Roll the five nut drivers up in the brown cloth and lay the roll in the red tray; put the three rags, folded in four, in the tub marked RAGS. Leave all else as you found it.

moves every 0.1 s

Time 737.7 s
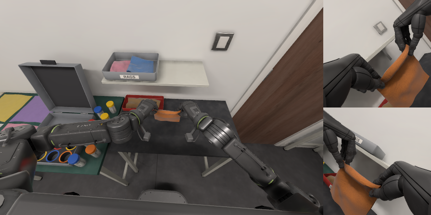C551 R522606337463580547476443579000t513531606i518544606m502544607r489539603l476540592e599611255 L496606339532582547460556427000t512467606i514454606m503455607r490462603l477460591e397584289

R481460511497498502500 L481460511
R480461511497498502500 L480461511498501500500
R480462510498498502500 L479463511498501500500
R479464510498498501500 L479464510
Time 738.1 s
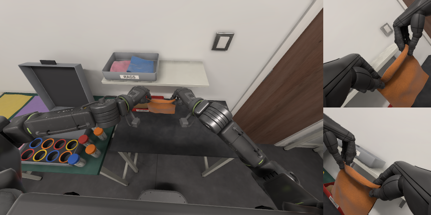C551 R514591342460581542476446580000t513531606i518544606m502544607r489539603l476540592e593609270 L488591343532584544459554426000t512467606i514454606m503455607r490462603l477460591e391572288

R478466509498499501500 L478466510498500501500
R477467509498499500500 L477467509498500501500
R475468508498499499500e476481540 L475467509498500501500
R474467508498498499500e483471543 L474468508498500501500
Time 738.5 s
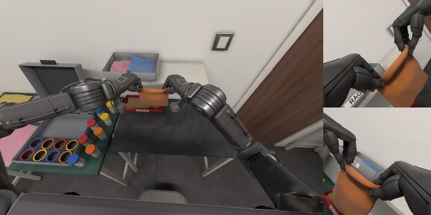C551 R505579345460583539474448582000t513531606i518544606m502544607r489539603l476540592e583605284 L479579347531585542459552425000t512467606i514454606m503455607r490462603l477460591e386562284

R472468507498498498500e488462544 L472469508498500501500
R471469507e490456542 L471470508498500501500
R471472508499499498500e490454538 L470472508498500501500
R470474508498499499500e489453533 L470475508498500502500
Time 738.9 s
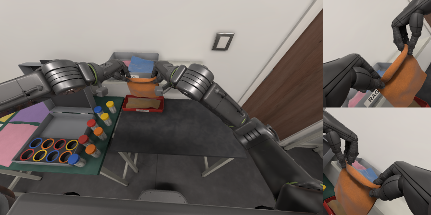C551 R494569348461584537471451582000t513531606i518544606m502544607r489539603l476540592e579590299 L468569350530587539458549424000t512467606i514454606m503455607r490462603l477460591e382554278

R470479509498499499500e488455528 L470479510498500502500
R471483510498499498500e487455524 L470482511498500502500
R472487512498499497500e484457521 L471486512497500502500
R472488514497499496500e482459518 L472489514496500502500
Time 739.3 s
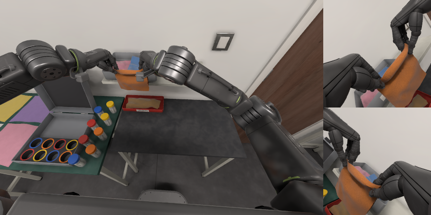C551 R483563353464587534469454583000t513531606i518544606m502544607r489539603l476540592e574574309 L457563355528589536456545422000t512467606i514454606m503455607r490462603l477460591e379551273

R472490516496499496500e480460515 L473491516496500502500
R472492518496500496500e478456513 L472492518496500503500
R472494520496500496500e478456510 L472494520496500503500
R474495519497500496500e478459507 L474495519496499503500
